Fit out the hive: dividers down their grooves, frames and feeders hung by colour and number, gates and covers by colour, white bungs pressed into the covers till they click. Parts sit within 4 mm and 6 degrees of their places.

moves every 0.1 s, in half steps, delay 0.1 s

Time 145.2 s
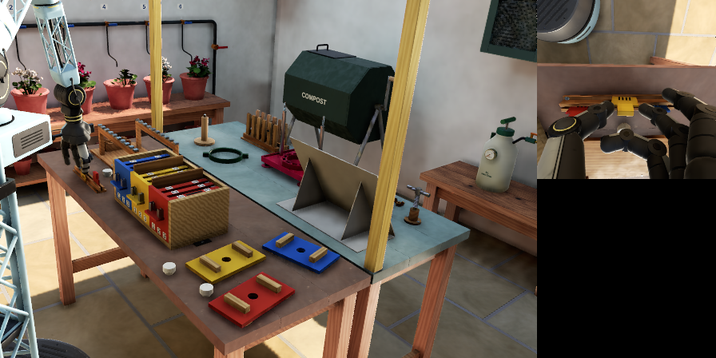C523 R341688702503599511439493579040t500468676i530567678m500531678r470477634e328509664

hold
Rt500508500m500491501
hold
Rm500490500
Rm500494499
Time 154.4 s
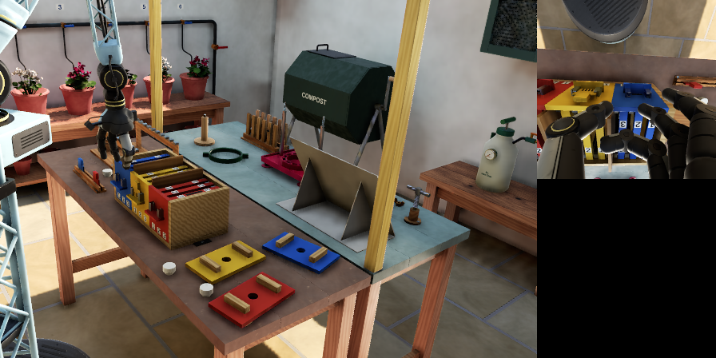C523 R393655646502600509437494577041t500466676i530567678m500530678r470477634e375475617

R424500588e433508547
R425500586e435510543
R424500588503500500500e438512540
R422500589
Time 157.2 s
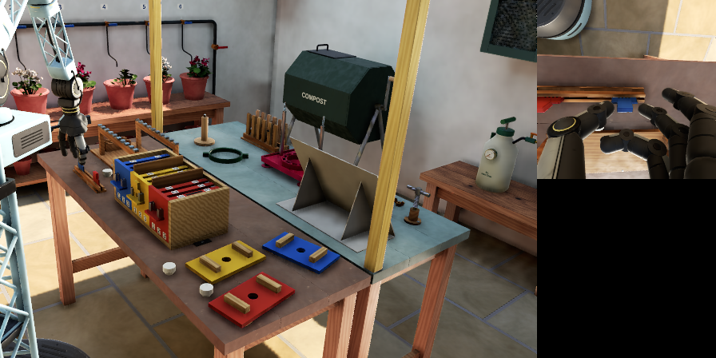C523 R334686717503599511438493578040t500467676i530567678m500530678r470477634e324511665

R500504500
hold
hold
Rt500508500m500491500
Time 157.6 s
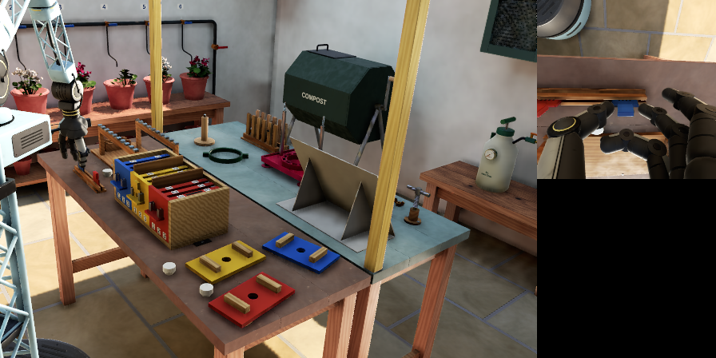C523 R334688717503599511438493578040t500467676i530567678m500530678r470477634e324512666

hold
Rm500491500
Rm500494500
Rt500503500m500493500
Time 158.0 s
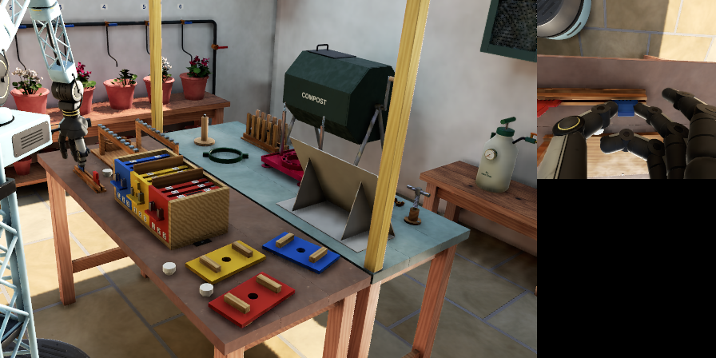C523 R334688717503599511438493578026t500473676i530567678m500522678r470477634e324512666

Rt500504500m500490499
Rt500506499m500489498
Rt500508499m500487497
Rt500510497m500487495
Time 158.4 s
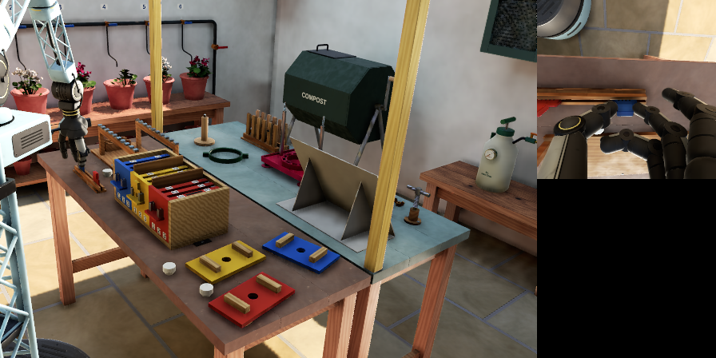C523 R334688717503599511438493578023t500474677i530567678m500520679r470477634e324512666

Rt500511497
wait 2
R500488500
R500474500
R500462500e490470480
R500452500e489464476
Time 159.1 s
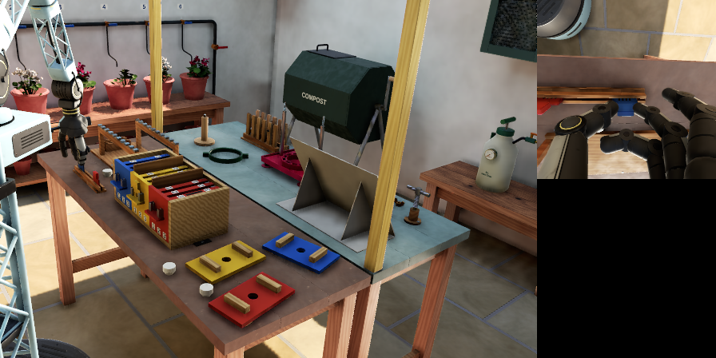C523 R334686717503599511438493578023t500475677i530567678m500521679r470477634e324510665

R500428500e487446462
R500402500e485430448
R502386501e485422438
R502384497e489424433
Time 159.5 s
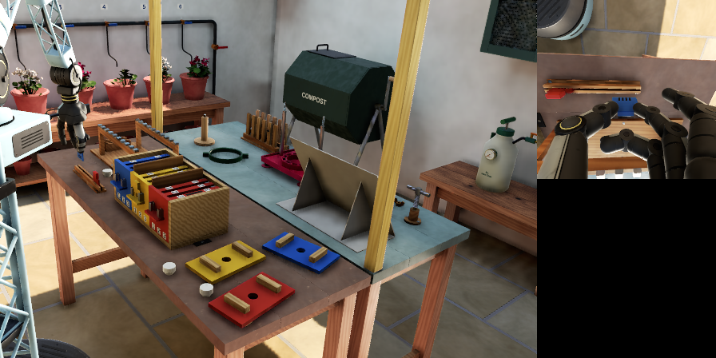C523 R334671717503599511438493578023t500475677i530567678m500521679r470477634e322500657

R515394484e499428430
R532410462e513434431
R554444438e533446445
R570476420e549458460
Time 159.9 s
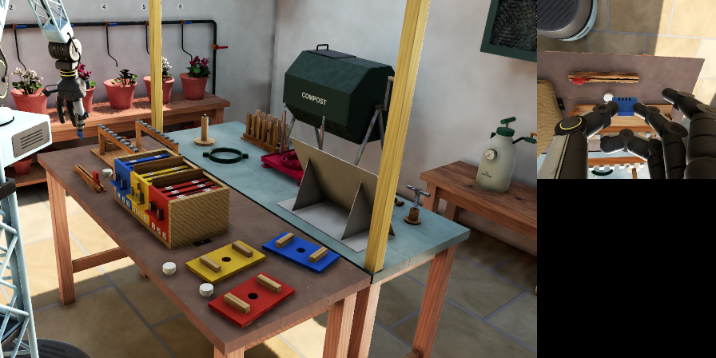C523 R337649713503599512438493578023t500475677i530567678m500521679r470477634e322484643

R578498411e559468467
R578502411e562474467
R578500411e563476465
R576498410
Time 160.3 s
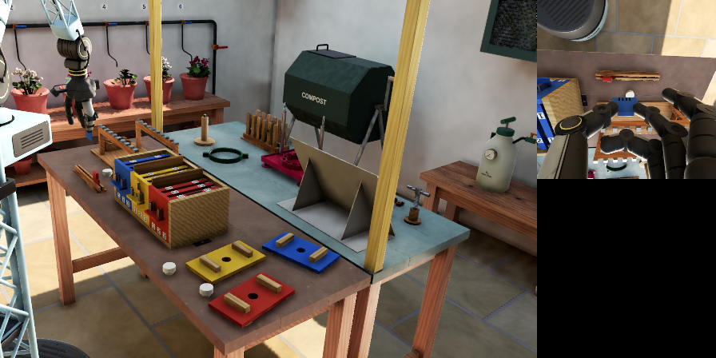C523 R352646695503599512438493578023t500475677i530567678m500521679r470477634e333477634

R576500410
R576500410
R575500414
R573500417
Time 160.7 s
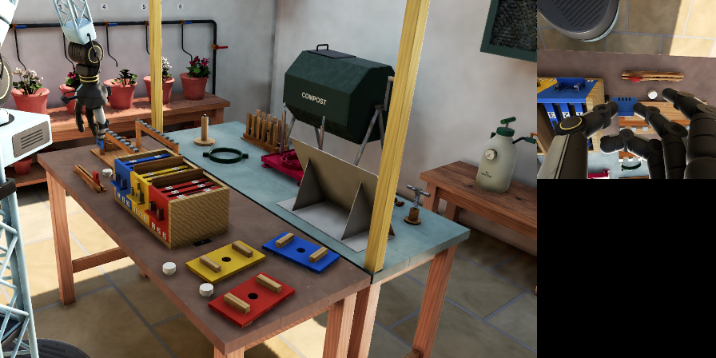C523 R367646676503599511438493578023t500475677i530567678m500521679r470477634e347472626

R567500421498498499500e555488462
R566500422e548490464
R561508428e552498472
R555528436e567512486
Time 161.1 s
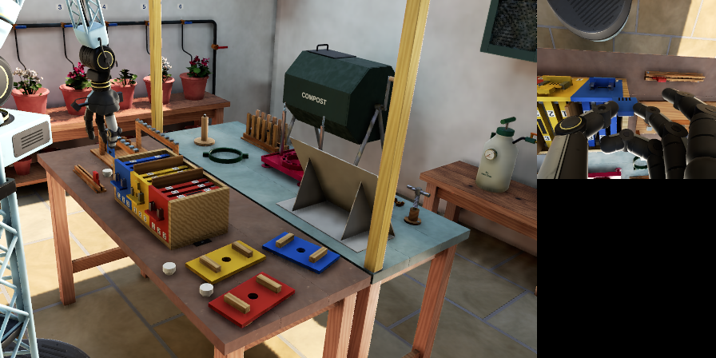C523 R381646659503599511437493577023t500475677i530567678m500521679r470477634e360469617

R542546456e571528507
R523556480e563540527
R505546497e542536530
R499524502e518520519
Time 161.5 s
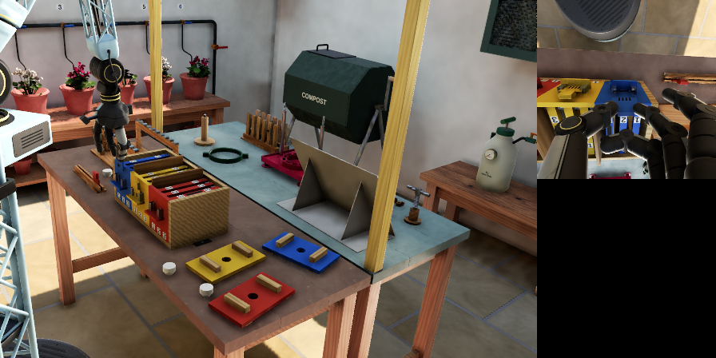C523 R390653650503599511437493577023t500475677i530567678m500521679r470477634e374474617

Re503504505
hold
hold
hold
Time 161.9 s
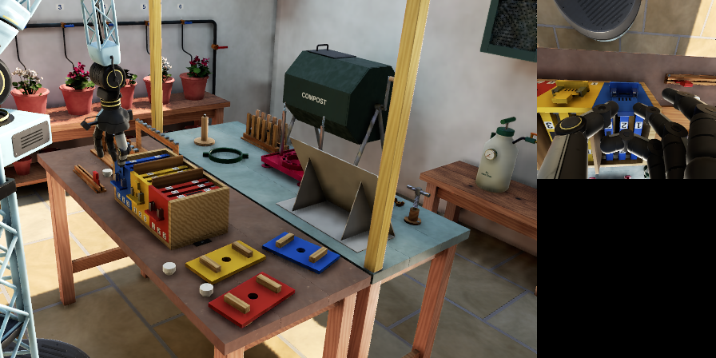C523 R390657650503599511437494577023t500475677i530567678m500521679r470477634e377476619

R500502500
R500508500499500502500
R500512500
R500512500
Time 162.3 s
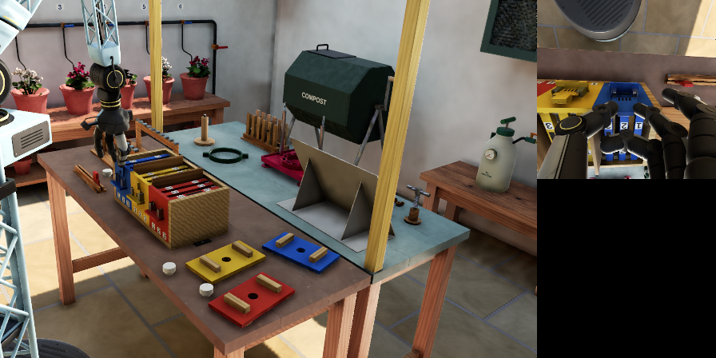C523 R390658650503599511437494577023t500475677i530567678m500521679r470477634e377477620

R500512500
R499512502
R499512502
R500510500
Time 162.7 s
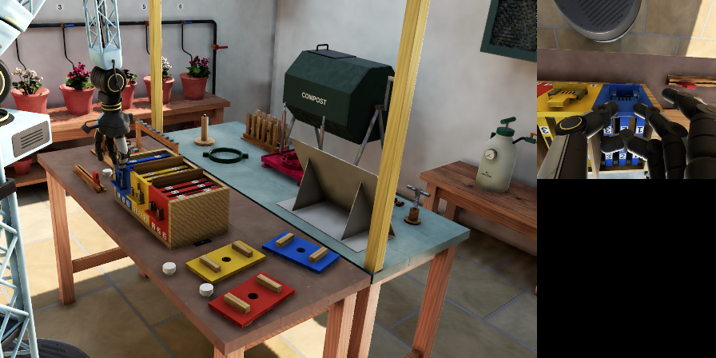C523 R390661650502599510437494577023t500475677i530567678m500521679r470477634e379479622

R500510500
R500512500
R500512500
R500512500
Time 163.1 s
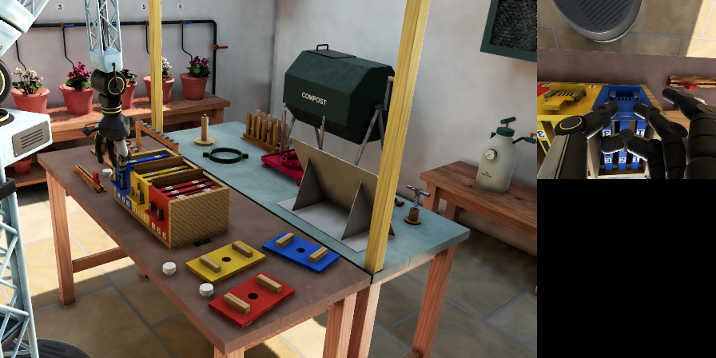C523 R390663650502599510437494577023t500475677i530567678m500521679r470477634e381481623

R500512500
R500512500
R500510500
R500506500
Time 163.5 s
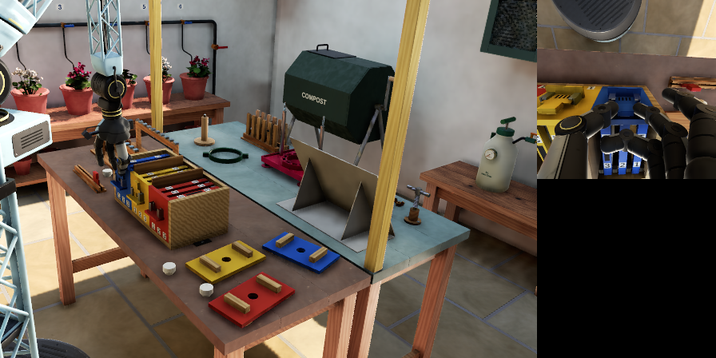C523 R390666650502599510437494577023t500475677i530567678m500521679r470477634e383483625

hold
hold
Rt500484499m500510500
Rt500485498m500508499
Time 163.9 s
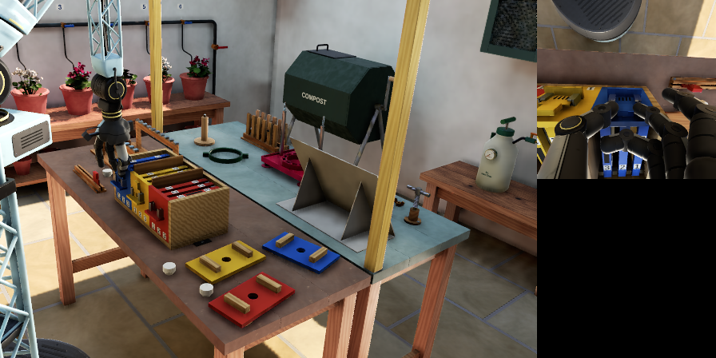C523 R390666650502599510437494577023t500474677i530567678m500521679r470477634e383484626

Rt500486498m500508499
Rt500492499m500506500
Rt500500501m500502501
Rt500504501m500500501
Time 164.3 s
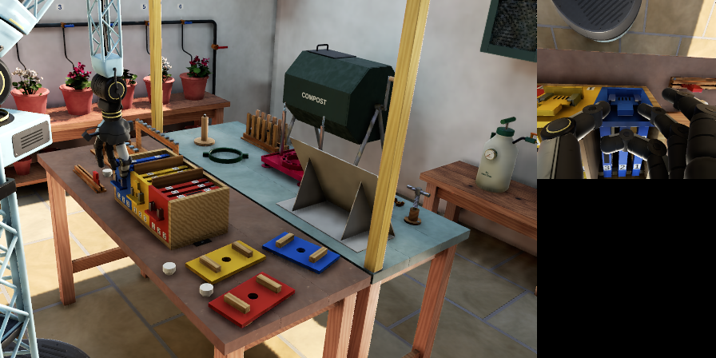C523 R390666650502599510437494577047t500460675i530567678m500530678r470477634e383484626

hold
Rt500503501
Rm500499500
hold
Rt500501500
hold
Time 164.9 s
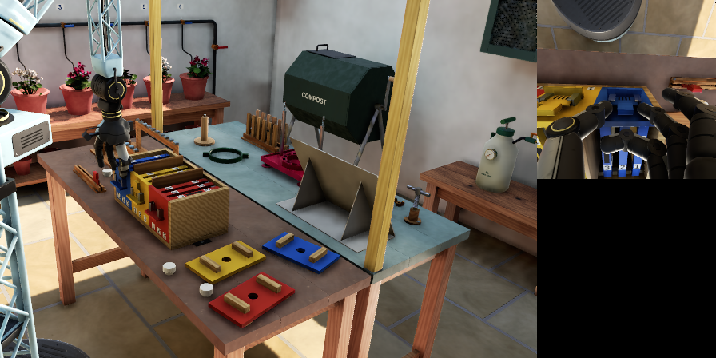C523 R390666650502599510437494577042t500464677i530567678m500529679r470477634e383484626

R500496500
R500476500
R496456502
R481446518t500501500
R465452538
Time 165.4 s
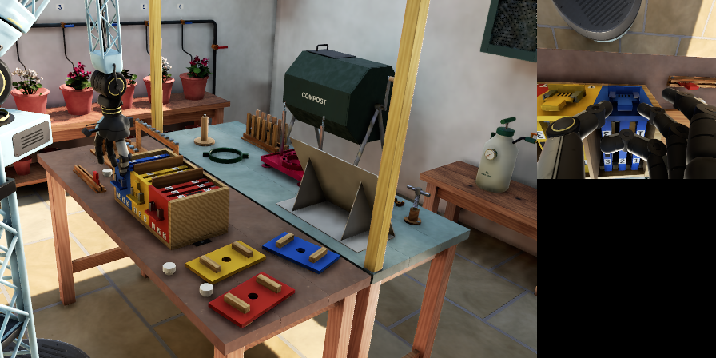C523 R390663650502599510437494577041t500464676i530567678m500529679r470477634e380480623

R449472559t500502500m500501500
R439490572500498500500m500501499
R432500577
R430502580t500501499m500501499
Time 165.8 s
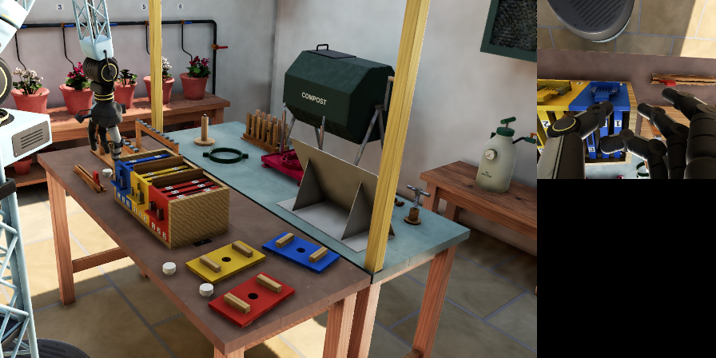C523 R380655661502599511437493577040t500466676i530567678m500529679r470477634e366476625

R426502579
R428504579m500501500
R435522573t500501500
R443548562501498498500
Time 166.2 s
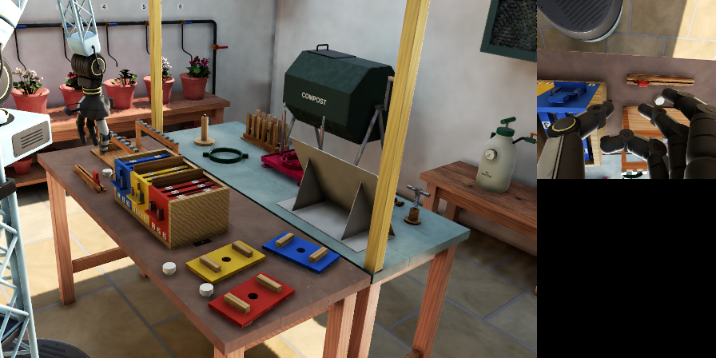C523 R366656678502599510436494577040t500467676i530567678m500530678r470477634e351478634

R462576542
R482592519
R498584503
R501566498
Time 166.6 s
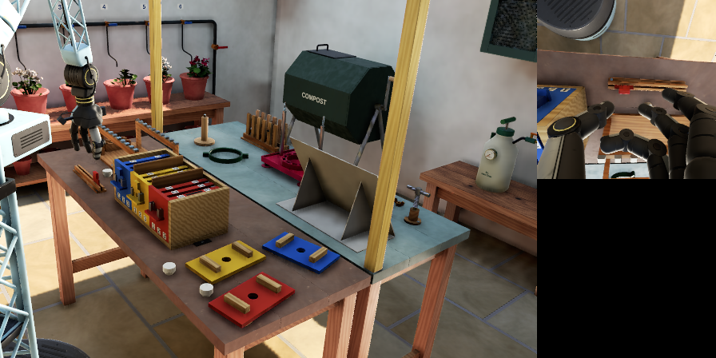C523 R357667687503599510436494576039t500467676i530567678m500530678r470477634e345490649

R501536498
R500514500502500501500
R501500498
hold
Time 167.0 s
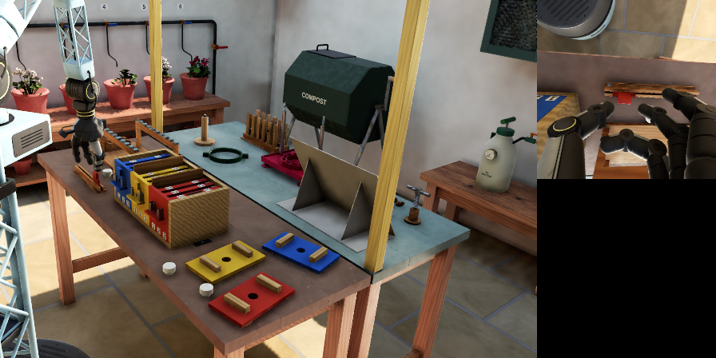C523 R357679687503599511436494576039t500467676i530567678m500530678r470477634e349498655

hold
hold
R500514500500502500500
R500526500
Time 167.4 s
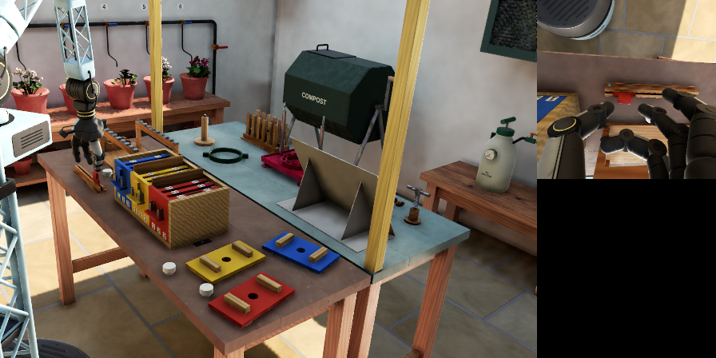C523 R358679687503599511436493576039t500467676i530567678m500530678r470477634e350498654

R500534500500502500500
R500530500
R500528500
R500526500
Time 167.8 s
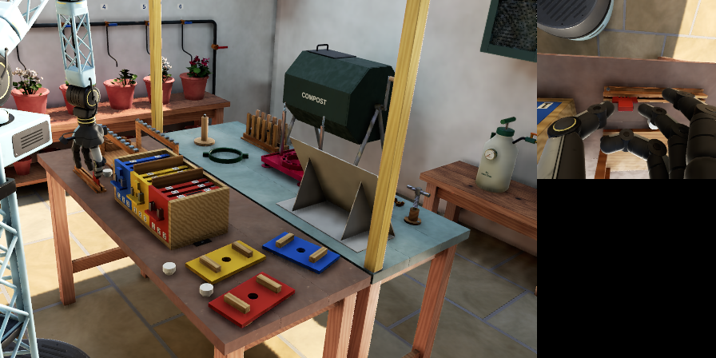C523 R357685687503599511437493577039t500468676i530567678m500530678r470477634e351503658

hold
hold
R500500500
hold
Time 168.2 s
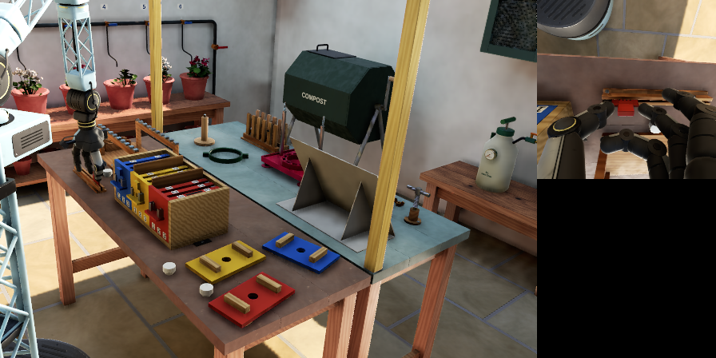C523 R358688687503599511437493577039t500467676i530567678m500530678r470477634e352506660

Rt500508500m500491500
hold
Rm500490500
hold
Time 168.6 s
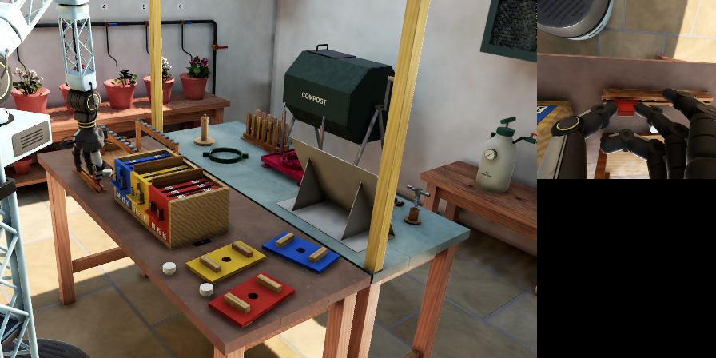C523 R358688687503599511437493577029t500472676i530567678m500524678r470477634e352506660

Rt500503500m500493499
Rt500504500m500490498
Rt500506499m500488497
Rt500507499m500487497
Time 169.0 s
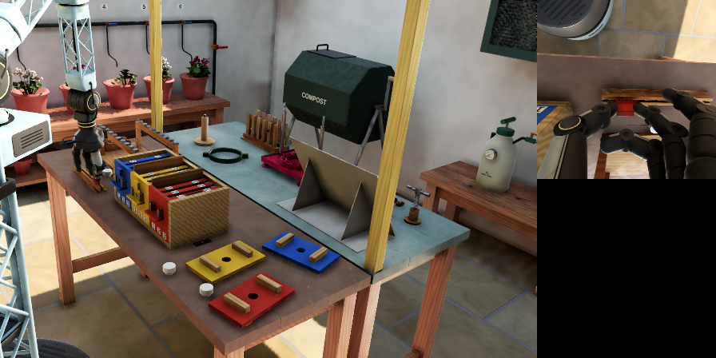C523 R358688687503599511437493577024t500474676i530567678m500521679r470477634e352506660

Rt500508498m500486496
Rt500510497m500485495
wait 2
R501488498
R500474500
R500460500
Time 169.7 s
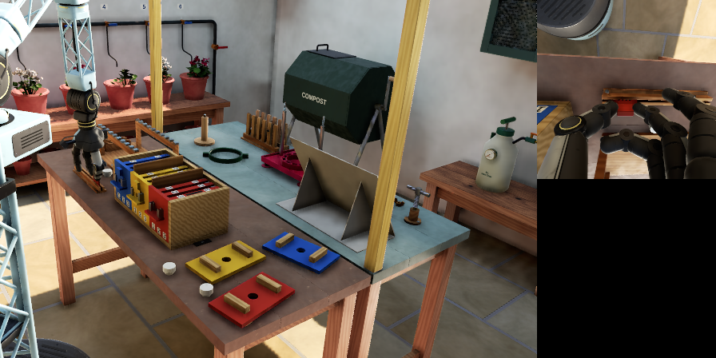C523 R358687687503599511437493577023t500474677i530567678m500520679r470477634e352505660

R500450500
R502426501
R500402500
R500386500e455412424
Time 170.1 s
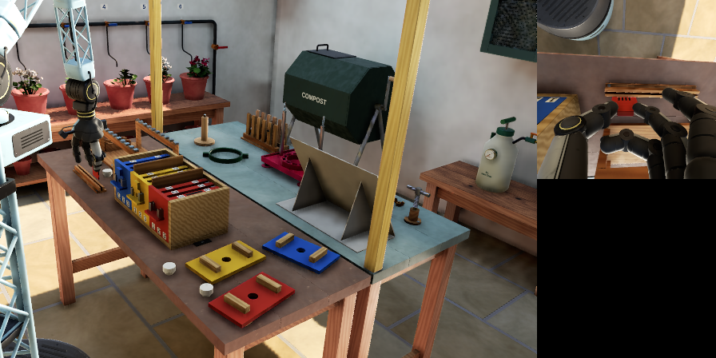C523 R358677687503599511437493577023t500474677i530567678m500520679r470477634e349496653

R502384497e453416417
R516394482
R536412460
R559446434
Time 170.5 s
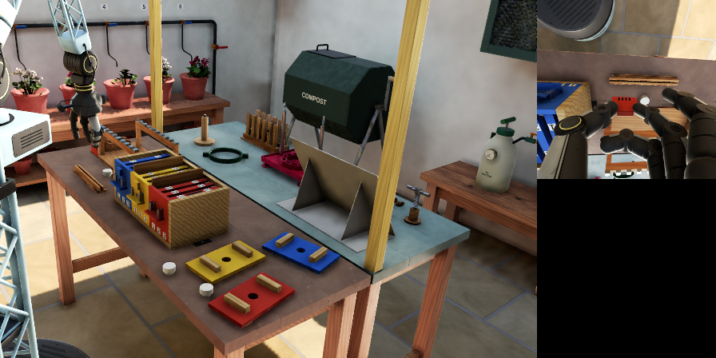C523 R358653686503599511437493577023t500474677i530567678m500520679r470477634e342478636

R570480420
R572498414
R570500417
R566500419
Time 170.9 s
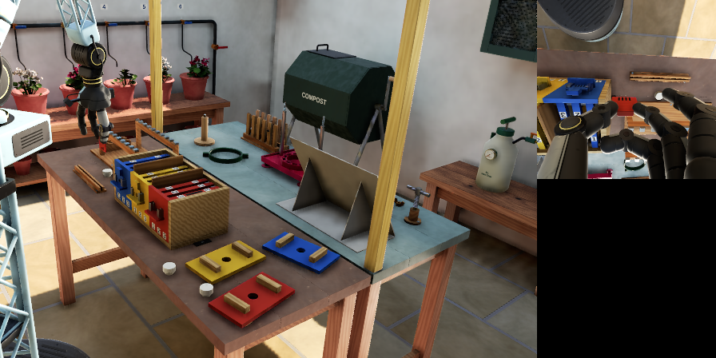C523 R371646671503599511437493577023t500474677i530567678m500520679r470477634e352471623

R564500425
R561500428
R561500428
R561500426e545494459
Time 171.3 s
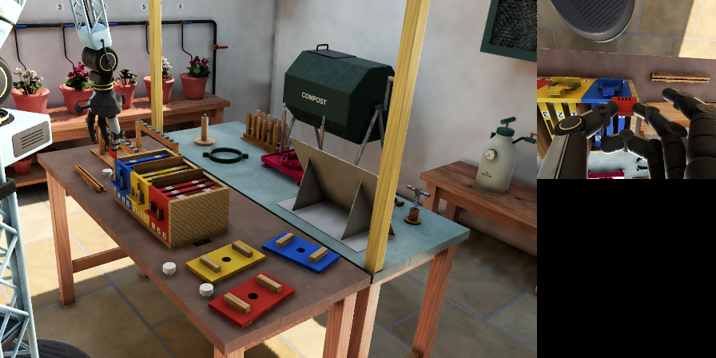C523 R383646656503599511437493577023t500474677i530567678m500520679r470477634e365469614

R566500422e543494458
R571500416498502499500e545496452
R572500414e544496451
R570500417498500499500e539498454
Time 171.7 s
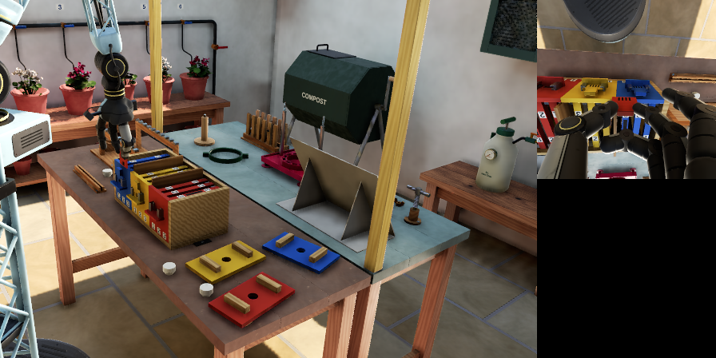C523 R398646638503599511437493577023t500474677i530567678m500520679r470477634e375467603

R565500424e539500454
R564500425e538500451
R565500424e538502448
R567500421e538502446
